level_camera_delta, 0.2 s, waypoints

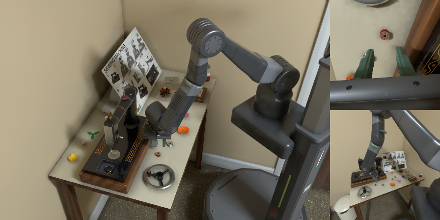R -29 1156 1071, 0 98 21, -100 -1 4, 37. Base. Camera 1231, 0 67 74, 100 0 0

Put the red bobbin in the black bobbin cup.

R499500499500500500500 B500500500
